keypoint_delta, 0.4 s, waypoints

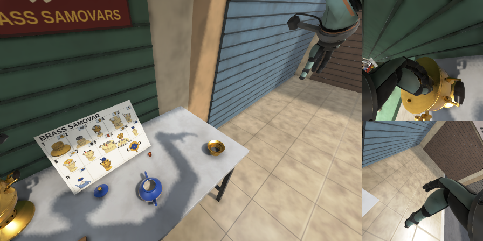R 389 158 429, 0 100 1, 81 -1 59, 81, tips 13 -10 103, 18 89 104, 3 90 105. L -627 443 238, 0 100 0, 100 0 0, 28, tips 12 -19 105, 20 -60 105, 5 -60 105. Base. Camera 688, 1 63 78, 100 -1 0

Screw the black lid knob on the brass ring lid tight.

R500500499500500501500500501t500500500 L500500499492500501509501501t500494500i500505500m500505500 B500500500
